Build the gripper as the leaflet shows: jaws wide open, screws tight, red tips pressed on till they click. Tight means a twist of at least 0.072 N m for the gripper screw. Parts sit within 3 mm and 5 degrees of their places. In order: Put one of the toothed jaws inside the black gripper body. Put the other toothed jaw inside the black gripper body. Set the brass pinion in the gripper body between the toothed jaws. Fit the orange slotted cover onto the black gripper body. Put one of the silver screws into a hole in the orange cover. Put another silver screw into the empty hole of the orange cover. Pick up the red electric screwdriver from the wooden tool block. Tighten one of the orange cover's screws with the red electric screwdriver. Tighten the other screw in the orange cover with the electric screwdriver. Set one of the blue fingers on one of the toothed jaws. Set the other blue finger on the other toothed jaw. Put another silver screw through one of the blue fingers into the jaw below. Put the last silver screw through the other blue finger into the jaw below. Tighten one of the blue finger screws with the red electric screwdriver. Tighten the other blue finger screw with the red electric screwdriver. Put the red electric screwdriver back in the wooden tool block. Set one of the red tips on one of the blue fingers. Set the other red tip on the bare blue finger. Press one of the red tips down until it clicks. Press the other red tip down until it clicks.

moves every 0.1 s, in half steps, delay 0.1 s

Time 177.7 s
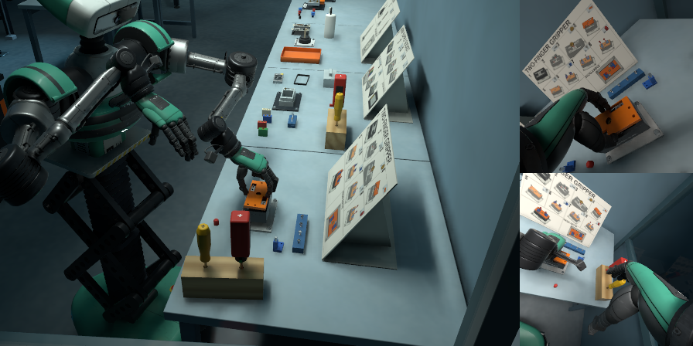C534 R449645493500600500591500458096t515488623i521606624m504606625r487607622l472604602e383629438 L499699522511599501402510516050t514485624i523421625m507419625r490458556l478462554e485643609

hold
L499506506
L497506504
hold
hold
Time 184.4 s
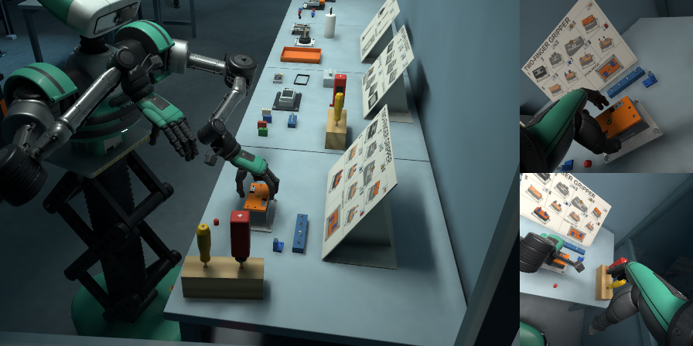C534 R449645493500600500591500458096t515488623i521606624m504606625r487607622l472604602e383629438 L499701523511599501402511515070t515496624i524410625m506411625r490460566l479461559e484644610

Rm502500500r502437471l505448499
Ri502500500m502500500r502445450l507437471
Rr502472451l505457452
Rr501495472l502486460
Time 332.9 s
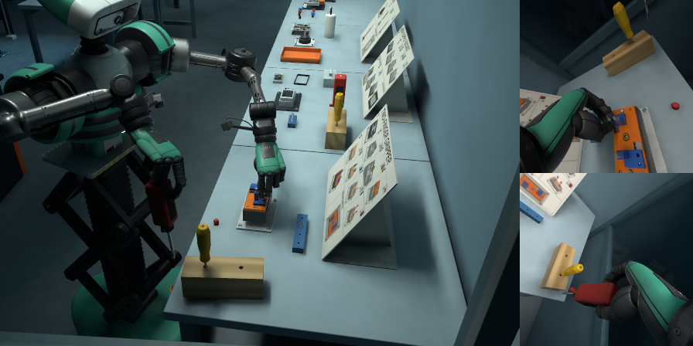C534 R451647449487595472591500458037t513518624i522570625m507571626r490543556l479537554e357612438 L504695516500600500481500598000t515461624i524444626m507449626r490459561l480461555e484643622

hold
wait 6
L500500500
L500502500
L500504500
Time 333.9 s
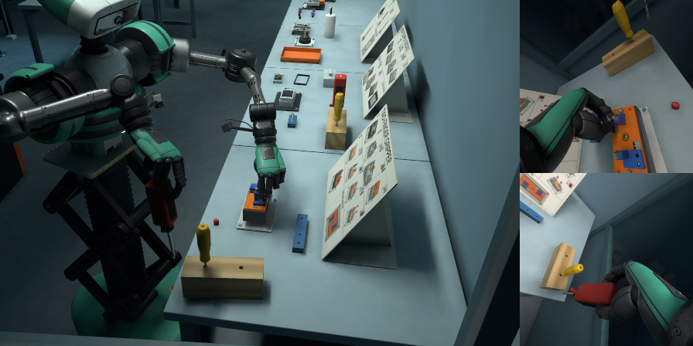C534 R451647449487595472591500458037t513518624i522570625m507571626r490543556l479537554e357612438 L504696515500600500481500598000t515461624i524444626m507449626r490459561l480461555e484643622

L500504500
hold
L500502502
hold
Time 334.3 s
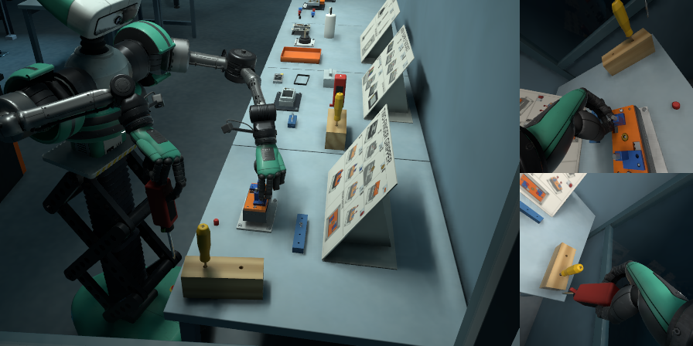C534 R451647449487595472591500458037t513518624i522570625m507571626r490543556l479537554e357612438 L504696515500600500481500598000t515461624i524444626m507449626r490459561l480461555e484644621

hold
hold
L500500500
hold
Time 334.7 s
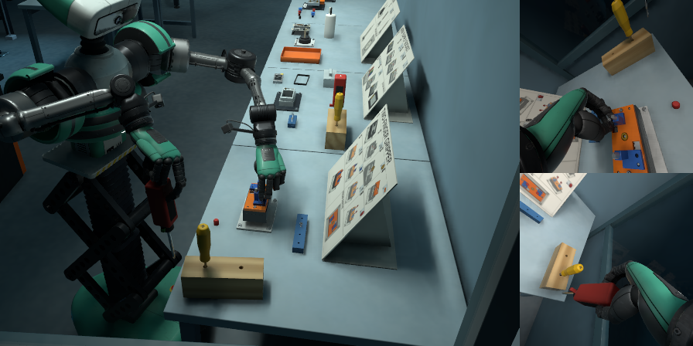C534 R451647449487595472591500458037t513518624i522570625m507571626r490543556l479537554e357612438 L504697515500600500481500598000t515461624i524444626m507449626r490459561l480461555e484644621

hold
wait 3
L500500502
L500502502
hold
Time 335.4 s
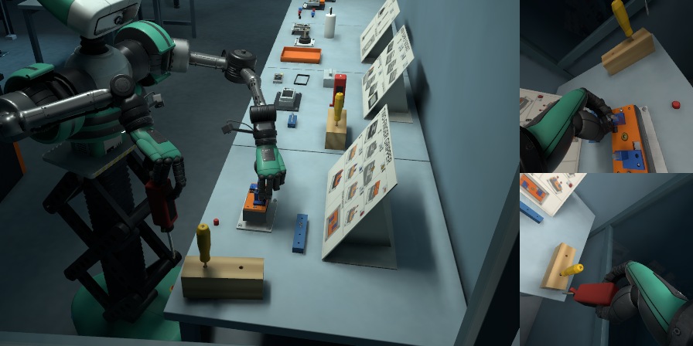C534 R451647449487595472591500458037t513518624i522570625m507571626r490543556l479537554e357612438 L504697515500600500481500598000t515461624i524444626m507449626r490459561l480461555e484644621

L498502500
hold
hold
L500500502
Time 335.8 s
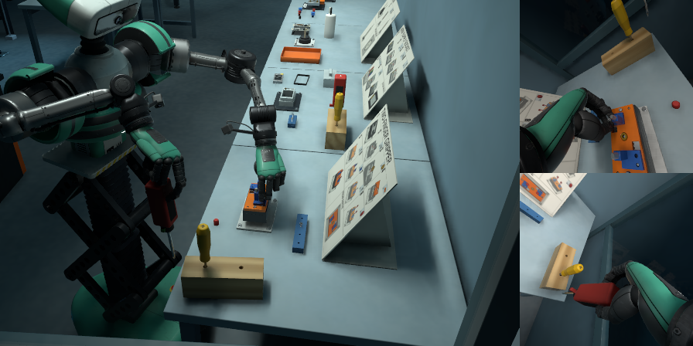C534 R451647449487595472591500458037t513518624i522570625m507571626r490543556l479537554e357612438 L504697515500600500481500598000t515461624i524444626m507449626r490459561l480461555e484644621

hold
hold
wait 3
Lt500501500i500499500m500499500
Lt501501500
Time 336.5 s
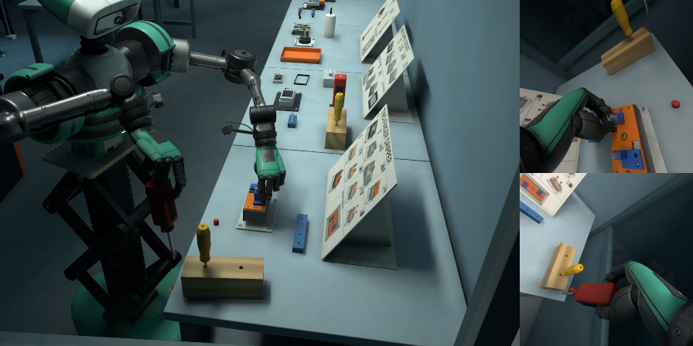C534 R451647449487595472591500458037t513518624i522570625m507571626r490543556l479537554e357612438 L504697516500600500481500598000t515461624i524444626m507449626r490459561l480461555e484644622

Li500499500
Lt501501500i500499500m500499500
Li500499500
Lt499501500i500499500
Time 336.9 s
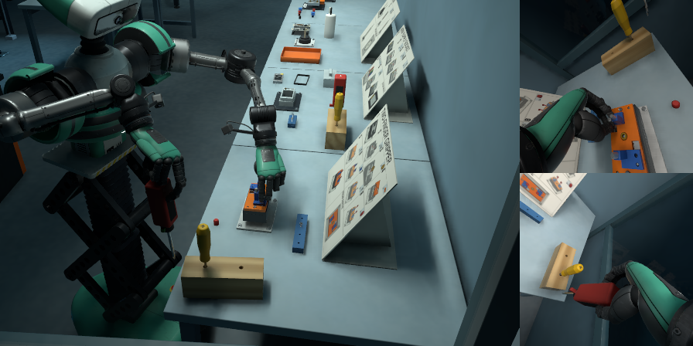C534 R451647449487595472591500458037t513518624i522570625m507571626r490543556l479537554e357612438 L504697516500600500481500598003t516463624i524442626m506448625r490459561l480461555e484644622

Lt499502500m501499500
hold
Li500499500m500499500
Lm500499500
hold
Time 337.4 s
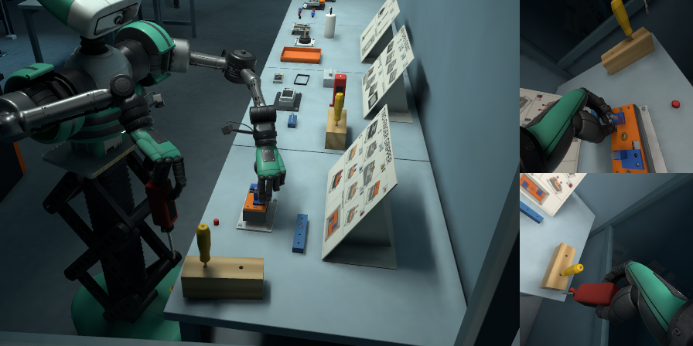C534 R451647449487595472591500458037t513518624i522570625m507571626r490543556l479537554e357612438 L504697516500600500481500598006t515465624i524441626m507446625r490459561l480461555e484644622

Li499500500m500499500
L500496500
L500484500
L500470500
L498454502i500499500m500499500
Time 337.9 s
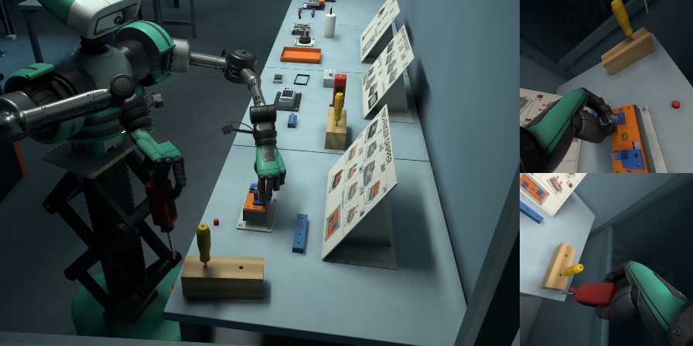C534 R451647449487595472591500458037t513518624i522570625m507571626r490543556l479537554e357612438 L504696515500600500481500598007t515465624i523441626m507445625r490459561l480461555e484644621

L498448502t499501500e504474503
L500456502m500499500
L500470500i500499500m500499500
L500486500m500499500
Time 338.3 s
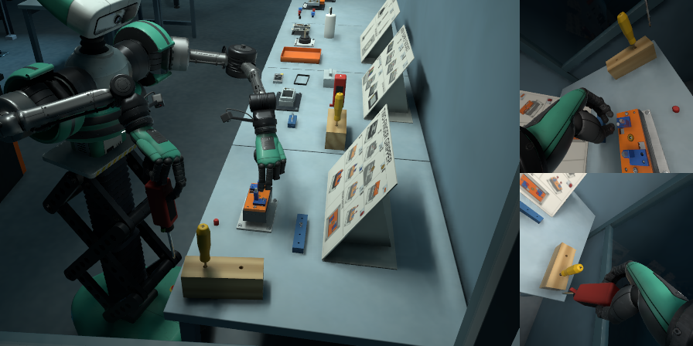C534 R451646449487595472591500458037t513518624i522570625m507571626r490543556l479537554e357611438 L504687515500600500481500598008t515465624i523440626m507445625r490459561l480461555e484640622

Li500499500
Li500499500
hold
Lm500497500r500500501l500500501
Li500501500r500500502l500500502
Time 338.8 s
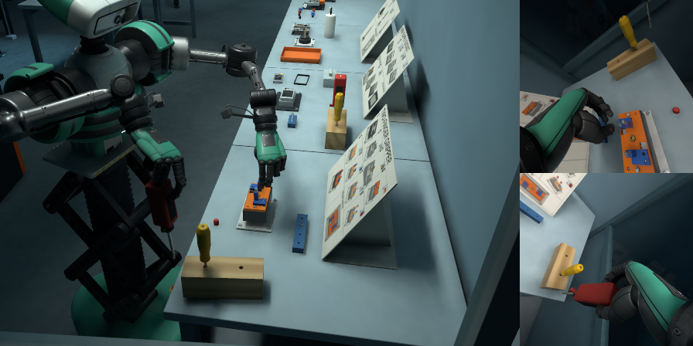C534 R451647449487595472591500458037t513518624i522570625m507571626r490543556l479537554e357611438 L504686515500600500481500598009t514466624i523439626m507444625r490459561l480461555e484639622

Lt500503500i500500499m499495500r500501503
Lt500509500i500494499m499492500r500501503l500500502
Lt501514500i500488499m499489499r500500502l500500502
Lt501517500m500489500r500500502
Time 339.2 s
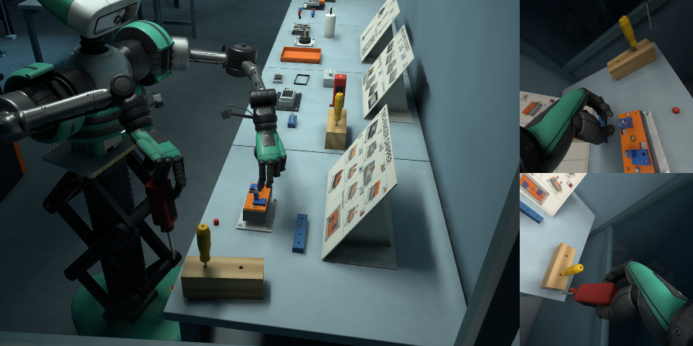C534 R451647449487595472591500458037t513518624i522570625m507571626r490543556l479537554e357611438 L504686515500600500481500598015t514468624i523438625m506438625r490460564l479461557e484639622

Lt500518500i500483500m500487500
Lt500518500i500482501m500484501l500500501
Lt500518500i500479500m500480500
Lt500518500i500481500m500482501
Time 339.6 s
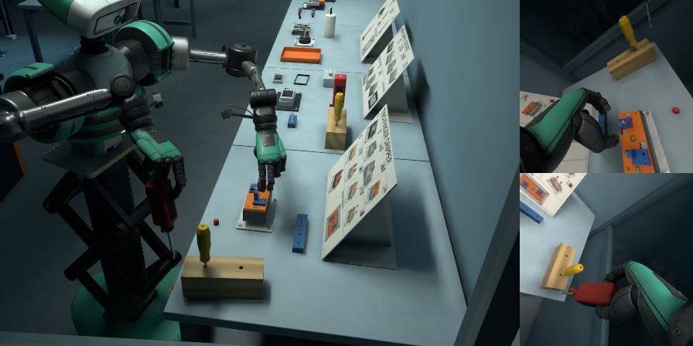C534 R451647449487595472591500458037t513518624i522570625m507571626r490543556l479537554e357611438 L504686515500600500481500598054t515489624i523419626m506422625r490460566l479461559e484639622

Lt500501501i500498500m500504499
L508498497500492500500t500489500i500511500m500512500
L519498495500482500500t500490499i500510499m500511499
L530498490498470500500t500493499i500509499m500509500
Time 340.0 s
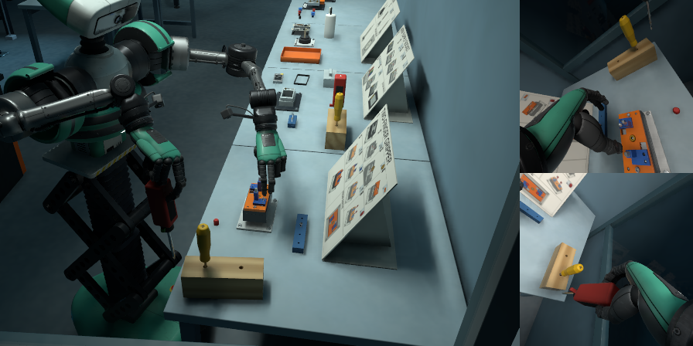C534 R451647449487595472591500458037t513518624i522570625m507571626r490543556l479537554e357611438 L505685515500600500479500598070t515498625i523409626m506416626r490460566l479462559e485639621

L536500487498464500500t500492500i500510500m500511500
L540500486500462500500t500488500i500513500m500512500
L539500485500462500500t500489500i500512500m500512500
L539500485500460500500t500490500i500512500m500506500
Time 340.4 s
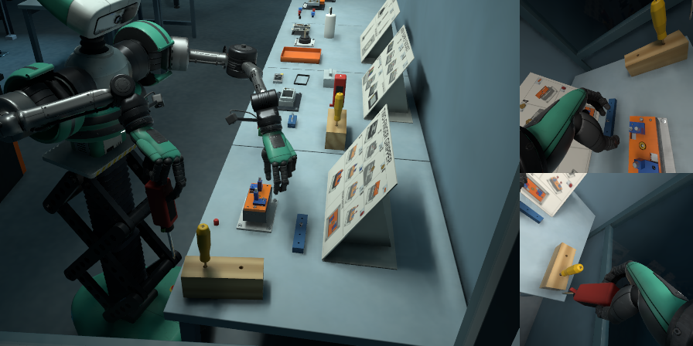C534 R451647449487595472591500458037t513518624i522570625m507571626r490543556l479537554e357611438 L512685513500600500457500590045t515486625i523423625m506429626r490460566l479462559e485639618

L539502485500460500500t500490500i500511500m500506500
L536506487500460500500t500490500i500505500e503494468
L532512489500462498500t500496500i500501500m500501500
L528518490500462498500t500493498i500504499m500504498r500500499l500499500
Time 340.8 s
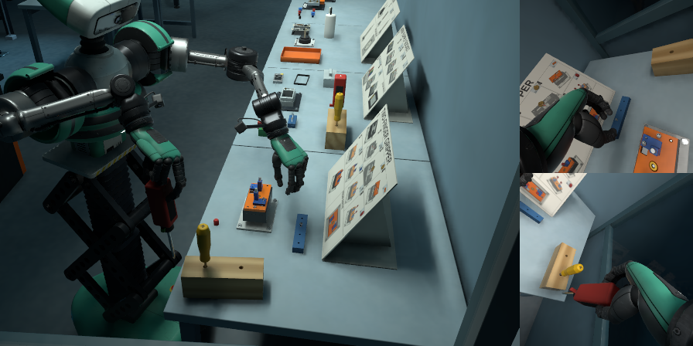C534 R451647449487595472591500458037t513518624i522570625m507571626r490543556l479537554e357611438 L520686510499600500434500575022t515474625i523436625m506437626r490460566l479462559e486638612

L524526491500462500500t500498500i500502500m500500499r499500500
L519534493500460500500t500496499m500502499
L517536492500460500500t501487496i499505498m500506498r500499498l500500498
L515538494500462498500t500500501i500501500m500499501r500500501l500500501
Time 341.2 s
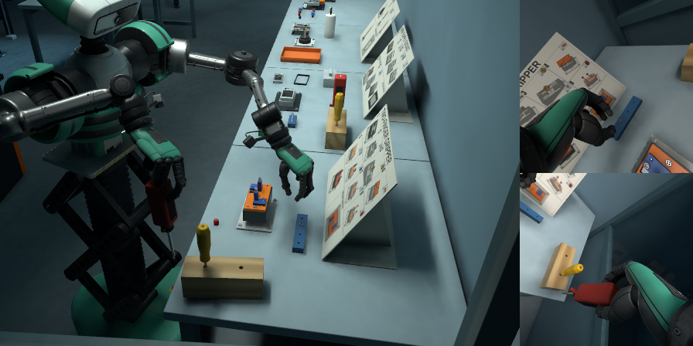C534 R451647449487595472591500458037t513518624i522570625m507571626r490543556l479537554e357612438 L525691508499600500416500554016t515469624i523438625m506439624r490460566l478461559e485640605

L515540494500462498500t500496499i500503499m500501500r501500500l501500500
L515540494500462500500t501492498i500505499m500503499r500500498l501500498
L515538494500462500500t500503501i501498501m500498501r500500501l501500500e490510456
L513540496500472500500r500500501l500500501
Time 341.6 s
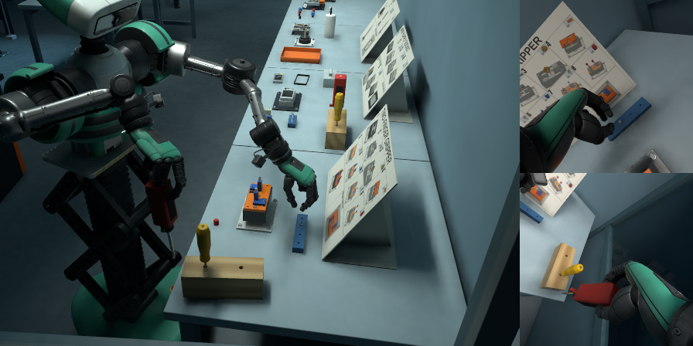C534 R451647449487595472591500458037t513518624i522570625m507571626r490543556l479537554e357612438 L529699506500600500404500529006t516462622i523442624m506441624r490460565l479461559e484644597

L507538497500486500500
L502526500
L500508500500498498500m500499500
Lt500501500
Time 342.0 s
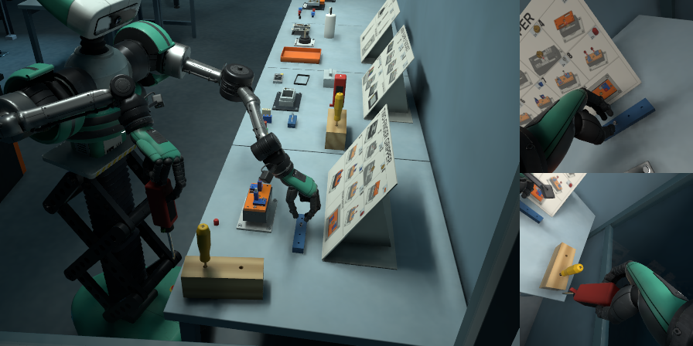C534 R451647448487595472591500458037t513518624i522570625m507571626r490543556l479537554e357612438 L530707506499600500401500516014t515468624i524438626m506438625r490460566l479461559e482646592

L498500502500500500500
hold
hold
L500498500
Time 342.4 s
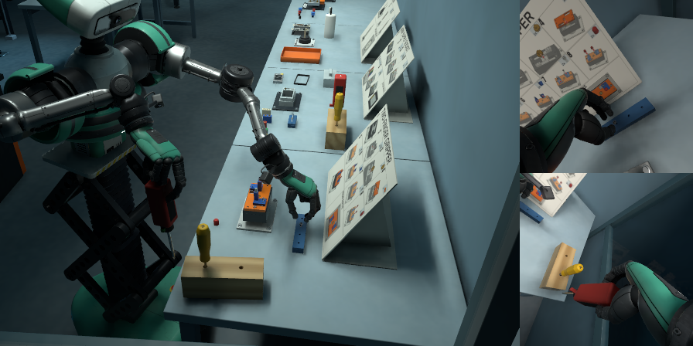C534 R451647449487595472591500458037t513518624i522570625m507571626r490543556l479537554e357612438 L530707506500600500401500516016t515468624i524438626m506438625r490460566l479461559e482646592

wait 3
L500514500
L500528498
L500534500
L500528500
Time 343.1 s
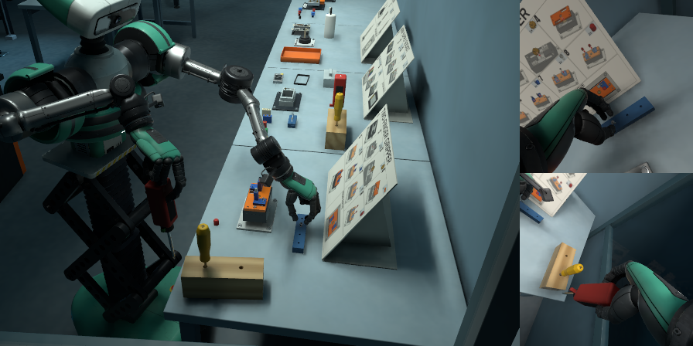C534 R451647449487595472591500458037t513518624i522570625m507571626r490543556l479537554e357612438 L530710506500600500401500516016t515469624i524438626m506438625r490460566l479461559e481648591

L500522500
L498514500
hold
hold
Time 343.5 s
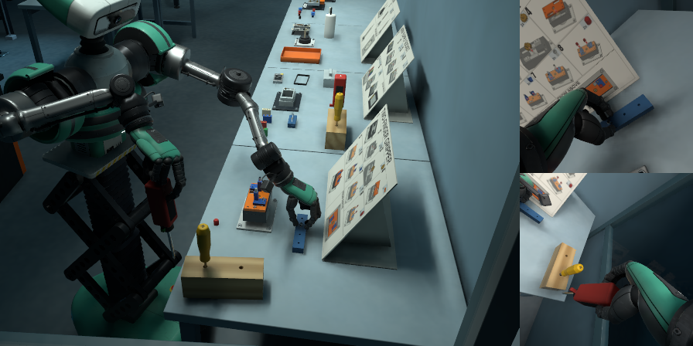C534 R450646449487595472591500458037t513518624i522570625m507571626r490543556l479537554e357612438 L531713506501600500401501516015t515469624i524438626m506439624r490460566l479461559e481649590

Li499500500
Lm501498502
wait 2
Lm500498503
Lm500497503
hold
L498512502
Lm501496503
L498510502
L496508501m501495503
L494504501
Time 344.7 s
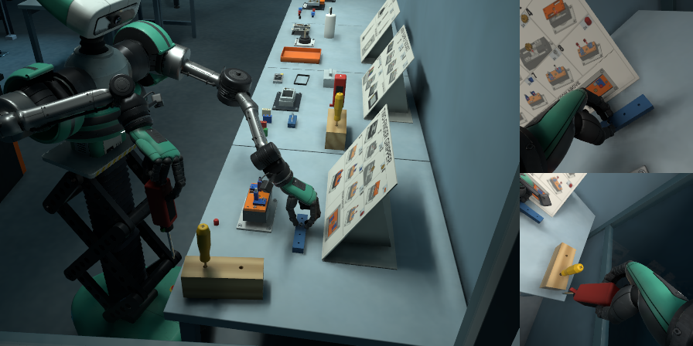C534 R450647449487595472591500458037t513518624i522570625m507571626r490543556l479537554e357612438 L531713506501600500401501516015t515468624i523438626m507439625r490460566l479461559e481649590

L494500501m500495503
L496498499i501500500
L496498499
L498502500
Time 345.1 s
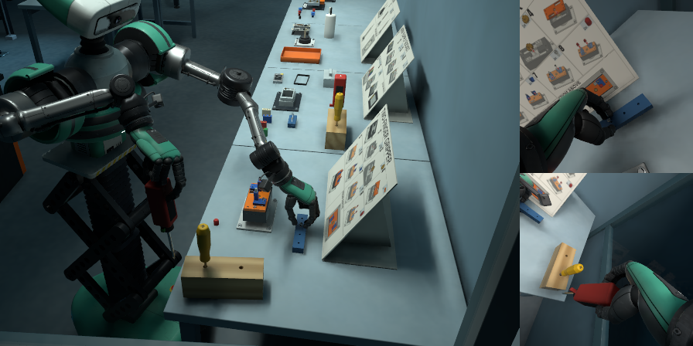C534 R450647449487595472591500458037t513518624i522570625m507571626r490543556l479537554e357612438 L530712506500600500401500516016t515468624i524438626m506437627r490460566l479461559e481649591

L498504500
Lm500499500
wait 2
Lt500495500i500506500m500507499
hold
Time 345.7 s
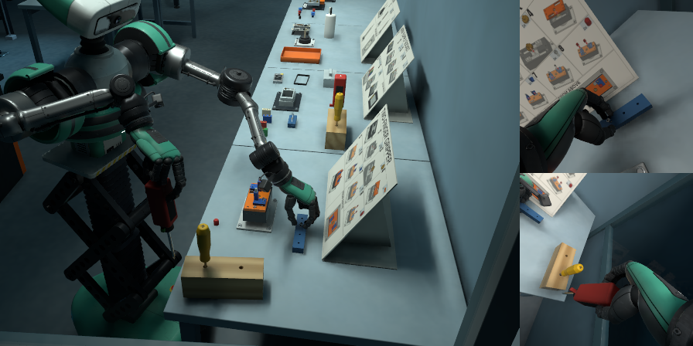C534 R451647449487595472591500458037t513518624i522570625m507571626r490543556l479537554e357612438 L530712505500600500401500516017t515469624i524438626m506436626r490460566l479461559e481649591

Li499506500m500507499
Lt500496500i499507500m500506500
Lt500496500m500505500
Lt500496500i500506499m500505500
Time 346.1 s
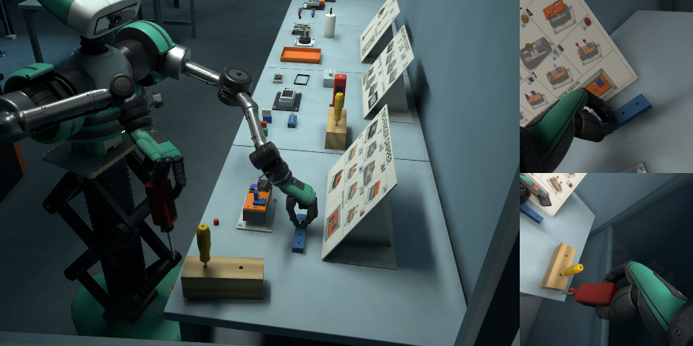C534 R450647449487595472591500458037t513518624i522570625m507571626r490543556l479537554e357612438 L530713505500600500401500516003t515463624i524445627m506445626r490460566l479461559e481649591

Lt500498499m500501499
Lt500496498m500501498r500500498l500500498
Lt500493498i499503499m500503499r500500497
Ll500500497
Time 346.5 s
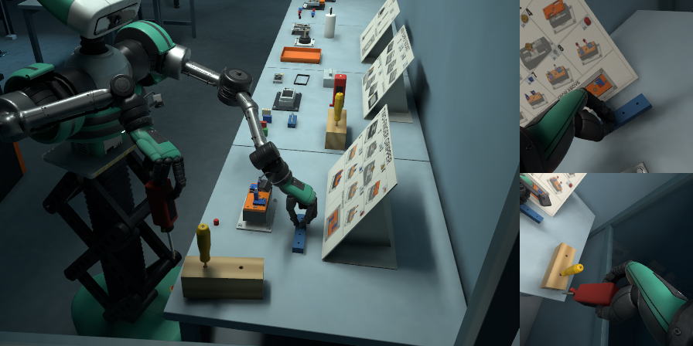C534 R451647449487595472591500458037t513518624i522570625m507571626r490543556l479537554e357612438 L530713505500600500401500516000t515462624i524448626m506446625r490460565l479461559e481649591

Li499503499m500504499r500500497
hold
Lt500495499i499504499r500499498l500499498
hold
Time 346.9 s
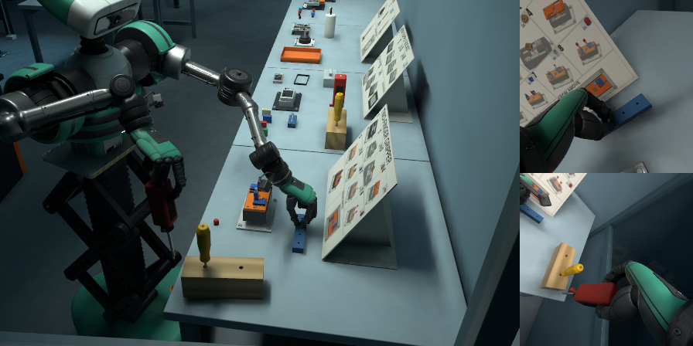C534 R451647449487595472591500458037t513518624i522570625m507571626r490543556l479537554e357612438 L530713505500600500401500516000t515461625i524448626m507446626r490460562l478461556e481649591

hold
hold
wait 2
Lt501496498i499502499m500502499l501501500
hold
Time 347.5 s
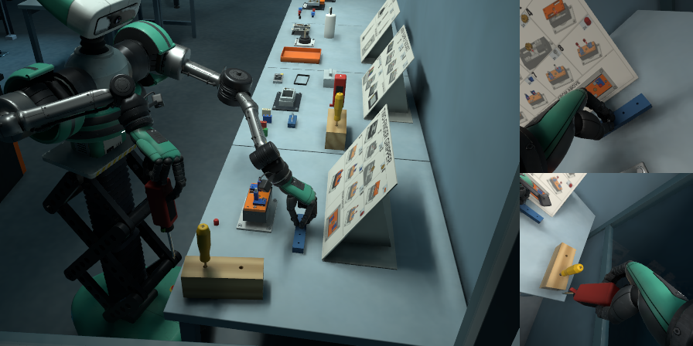C534 R451647449487595472591500458037t513518624i522570625m507571626r490543556l479537554e357612438 L530713505500600500401500516000t515462625i524449626m507447625r490459561l478460555e481649591

hold
Lt500496499
Ll501501500
Lm500501499
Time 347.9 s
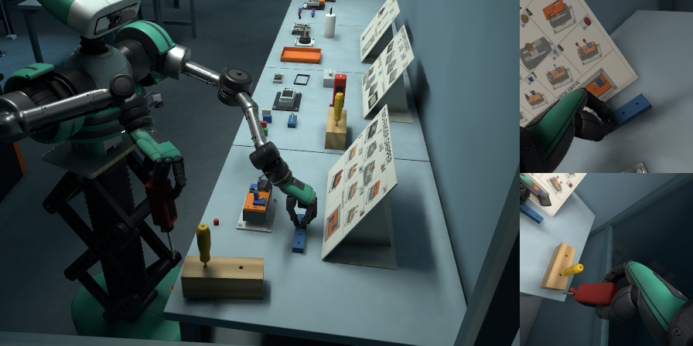C534 R451647449487595472591500458037t513518624i522570625m507571626r490543556l479537554e357612438 L530713505500600500401500516000t515462624i524448626m507446625r490459561l479461555e481649591

hold
hold
hold
L500484502
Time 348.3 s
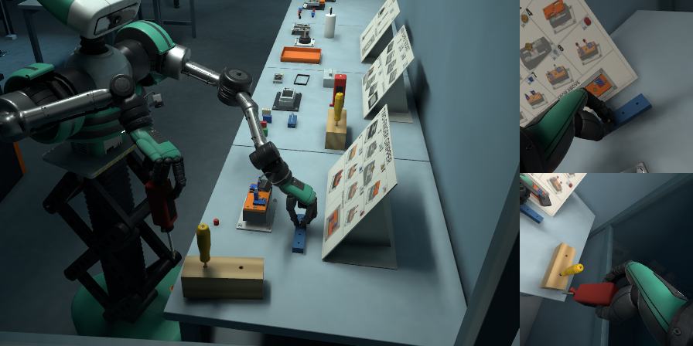C534 R451647449487595472591500458037t513518624i522570625m507571626r490543556l479537554e357612438 L530713505500600500401500516000t515462624i524448626m507446625r491459561l479461555e481649591

L500466502500502500500
L497450504500512500500e511472520
L491446507502524500500
L489442508500532500500
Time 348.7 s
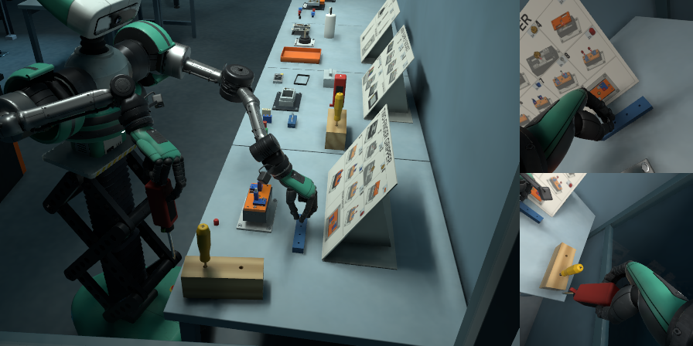C534 R451647448487595472591500458037t513518624i522570625m507571626r490543556l479537554e357612438 L529706506500600500402500521000t515462624i524448626m507446625r491459561l479461555e482647593

L488446510500538500500
L488446510500540500500i500501500
L488448510500540500500
L488446510500540500500
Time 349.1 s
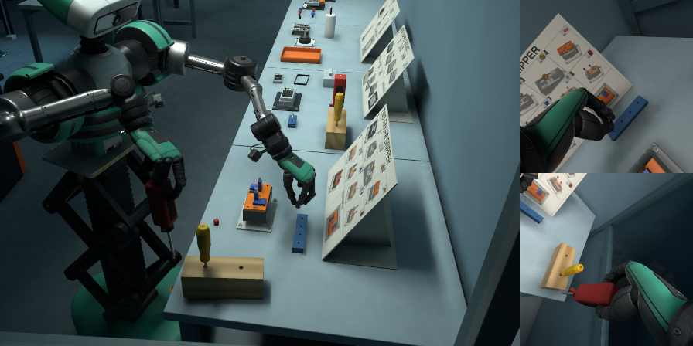C534 R451647449487595472591500458037t513518624i522570625m507571626r490543556l479537554e357611438 L527695508500600500411500546000t515462624i524447626m507446625r491459561l479461555e485642601

L488446510500542500500
L486446512500542500500e505474533
L486446512500540500500
L486448510500540500500
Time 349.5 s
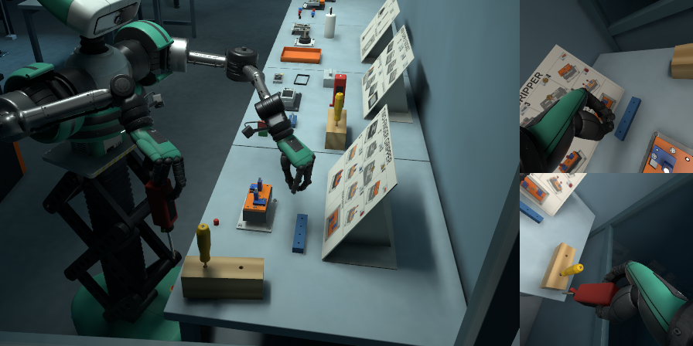C534 R451647449487595472591500458037t513518624i522570625m507571626r490543556l479537554e357611438 L524684509501600500428500570000t515462624i525447626m507446625r491459561l479461555e486638609

L486450510500540502500
L484456514500540502500
L477464517500540500500
L472474522500540500500
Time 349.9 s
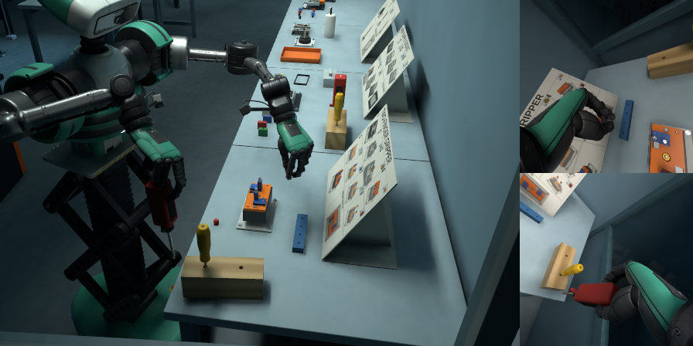C534 R451647449487595472591500458037t513518624i522570625m507571626r490543556l479537554e357611438 L521675512500600500451500587000t515462624i525447626m507446625r491459561l479461555e486634613

L466482527500540500500
L461490531500540502500
L459496532500542502500
L459502534500542500500e495504532
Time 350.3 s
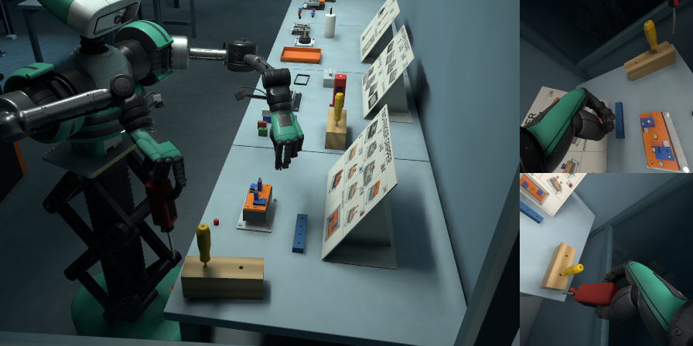C534 R451647449487595472591500458037t513518624i522570625m507571626r490543556l479537554e357611438 L514671517500600500477500597000t515462624i525447626m507446625r491459561l479461555e485635619

L459504534500540500500
L459510532502540500500
L461514529502540500500
L466526525502540502500
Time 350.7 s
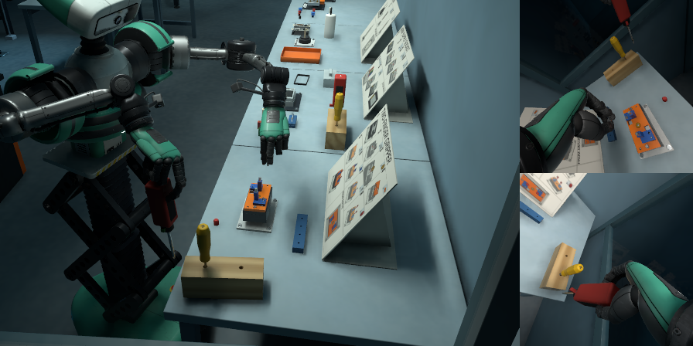C534 R451647449487595472591500458037t513518624i522570625m507571626r490543556l479537554e357612438 L506673524501600500506500600000t515462624i525447626m507446625r491459561l479461555e484636626

L470532524500540502500
L472538524500540502500
L472542522500540500500
L475546517500534500500
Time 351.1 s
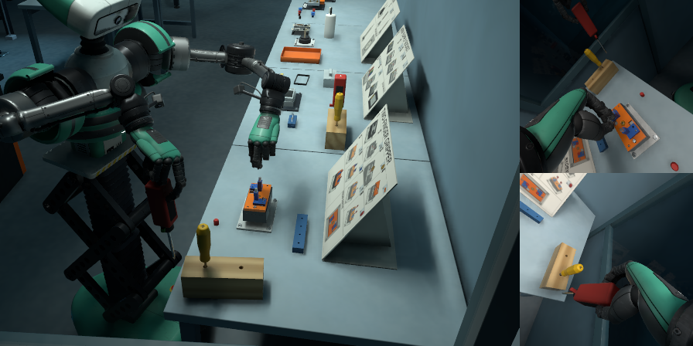C534 R451647449487595472591500458037t513518624i522570625m507571626r490543556l479537554e357612438 L499679528500600500534500594000t515462624i525447626m507446625r491459561l479461555e483640628

L482548514500526500500
L491546509502514500500e498510498
L497540504
L498522500
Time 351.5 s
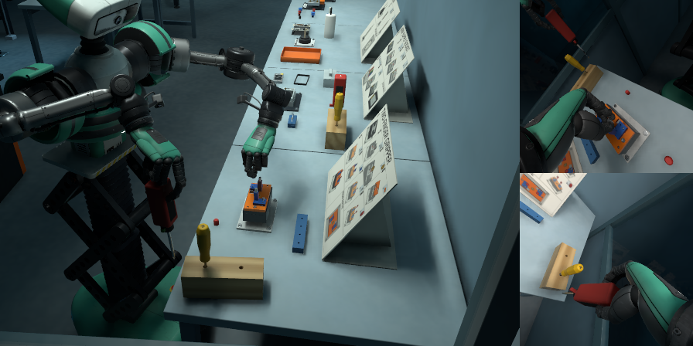C534 R451647449487595472591500458037t513518624i522570625m507571626r490543556l479537554e357612438 L496689531500600500548500588000t515462624i525447626m507446625r491459561l479461555e482644628

L498510500
hold
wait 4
L502504502
L501508504
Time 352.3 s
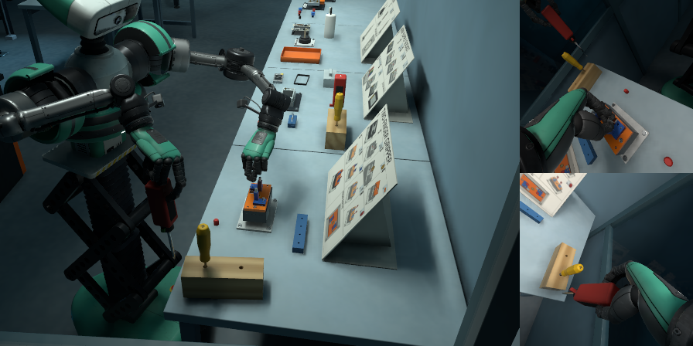C534 R451647449487595472591500458037t513518624i522570625m507571626r490543556l479537554e357612438 L496691531500600500548500588000t515462624i525447626m507446625r491459561l479461555e482645628

L501512504
L501510504
hold
L500502502
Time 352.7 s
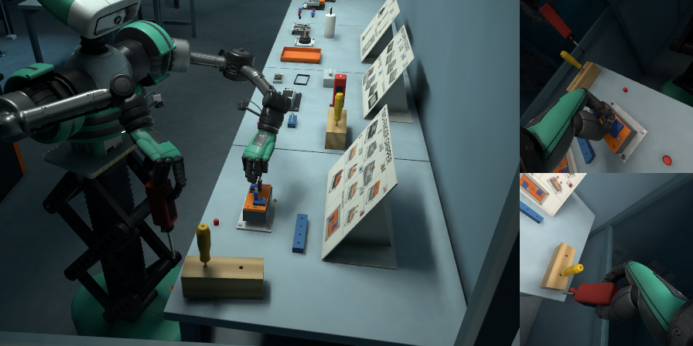C534 R451647449487595472591500458037t513518624i522570625m507571626r490543556l479537554e357612438 L497693531500600500548500588000t515461624i525447626m507446625r490459561l479461555e482646628

hold
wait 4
L498502500
L498506500
L496510501
